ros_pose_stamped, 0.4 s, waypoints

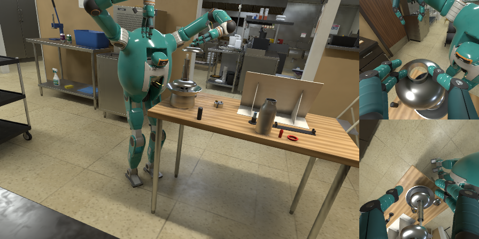R 346 -209 1251, 0 0 -100, -98 22 0, 66, tips 0 -42 145, 12 40 146, -12 41 147. L 437 49 1231, -33 -82 -47, -87 46 -19, 46, tips 0 27 147, 12 -43 147, -12 -31 146. Base. Camera 1485 -851 1336, -71 58 -40, 59 80 10
right_pose: {position: {x: 0.3461, y: -0.2090, z: 1.2515}, orientation: {x: 0.624, y: -0.782, z: -0.001, w: 0.001}}
right_gripper: {position: 0.0658}
right_thumb: {thumb_x: 0.0000, thumb_y: -0.0420, thumb_z: 0.1454}
right_index: {index_x: 0.0115, index_y: 0.0404, index_z: 0.1462}
right_middle: {middle_x: -0.0115, middle_y: 0.0413, middle_z: 0.1466}
left_pose: {position: {x: 0.4373, y: 0.0493, z: 1.2306}, orientation: {x: 0.401, y: -0.758, z: 0.330, w: 0.394}}
left_gripper: {position: 0.0465}
left_thumb: {thumb_x: 0.0000, thumb_y: 0.0267, thumb_z: 0.1469}
left_index: {index_x: 0.0115, index_y: -0.0432, index_z: 0.1466}
left_middle: {middle_x: -0.0115, middle_y: -0.0305, middle_z: 0.1458}
base: {forward: 0.0000, left: 0.0000, turn_left: 0.000}

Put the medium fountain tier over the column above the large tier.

right_pose: {position: {x: 0.3463, y: -0.2086, z: 1.2517}, orientation: {x: 0.624, y: -0.782, z: 0.000, w: 0.000}}
right_thumb: {thumb_x: 0.0000, thumb_y: -0.0425, thumb_z: 0.1449}
right_index: {index_x: 0.0115, index_y: 0.0416, index_z: 0.1460}
right_middle: {middle_x: -0.0115, middle_y: 0.0411, middle_z: 0.1467}
left_pose: {position: {x: 0.4082, y: 0.0438, z: 1.2020}, orientation: {x: 0.356, y: -0.780, z: 0.307, w: 0.414}}
left_gripper: {position: 0.0316}
left_thumb: {thumb_x: 0.0000, thumb_y: 0.0200, thumb_z: 0.1450}
left_index: {index_x: 0.0115, index_y: -0.0430, index_z: 0.1465}
left_middle: {middle_x: -0.0115, middle_y: -0.0206, middle_z: 0.1439}
